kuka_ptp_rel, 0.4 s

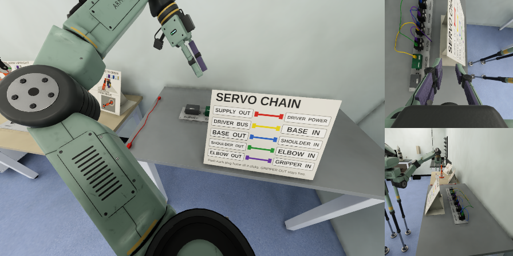R joints -63 119 71 72 -149 -105 58, 686 45 334, -9 -54 -84, -100 4 8, 30. Torso joints 618. Base. Camera 238 10 501, 71 9 -70, 12 -99 0

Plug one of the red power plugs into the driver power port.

PTP_REL {A1 0.15, A2 -0.01, A3 0.11, A4 -0.07, A5 0.05, A6 0.02, A7 -0.01}
SET_base({forward -3.3, left 52.4, turn_left 0.06})
